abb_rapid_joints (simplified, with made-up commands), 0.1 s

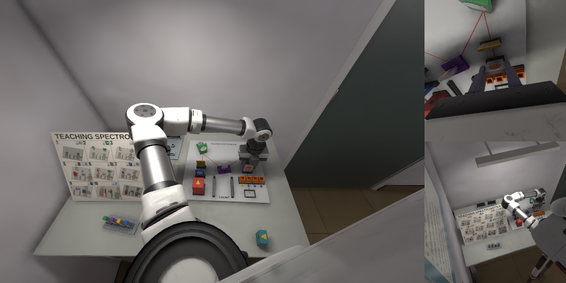R joints -11 97 103 116 89 76 -82, 544 -312 70, 0 0 -100, -38 -93 0, 39. Torso joints 685. Base. Head -20 48. Camera 244 -27 655, 63 -23 -74, -34 -94 0
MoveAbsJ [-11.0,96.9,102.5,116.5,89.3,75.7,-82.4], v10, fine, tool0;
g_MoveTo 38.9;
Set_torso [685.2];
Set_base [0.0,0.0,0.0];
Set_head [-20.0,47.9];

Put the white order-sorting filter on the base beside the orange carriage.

MoveAbsJ [-10.9,96.5,103.0,116.3,89.9,75.4,-82.5], v30, fine, tool0;
g_MoveTo 29.9;
Set_base [-0.1,0.0,0.0];
